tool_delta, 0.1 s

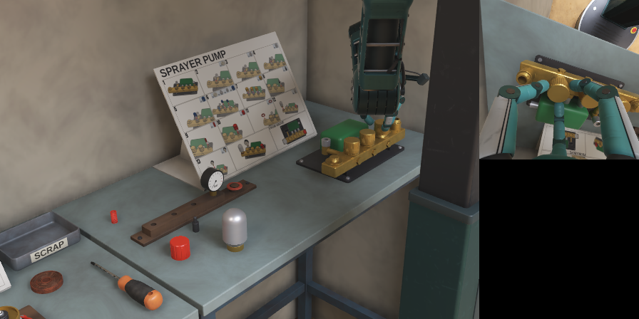R 334 616 1470, 0 100 -1, -83 0 -56, 40, tips 0 -28 152, 24 14 152, -25 14 152. Base. Camera 707, -1 44 90, 100 3 0

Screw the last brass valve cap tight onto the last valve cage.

R500499501500499449495t500500500i498498501m502498501 B500500500
